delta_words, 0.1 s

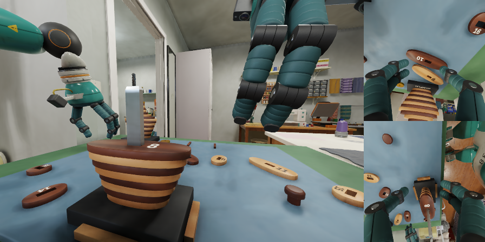R 79 0 140, -23 97 4, -35 -4 -94, 64, tips 0 -41 145, 12 41 147, -12 40 147. L -251 67 364, 9 94 32, -99 6 12, 62, tips 0 40 145, 12 -39 146, -12 -39 146. Base. Head 0 5. Camera 1034, 0 9 100, 100 0 0

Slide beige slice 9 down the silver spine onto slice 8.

R right 11 near 3 tipnear 1 tipright 3 close 1t500500500i500500500m500500500 L left 4 down 15 away 46 tipaway 4 ccw 22 open 1t500500500i500500500m500500500 B500500500 E500501
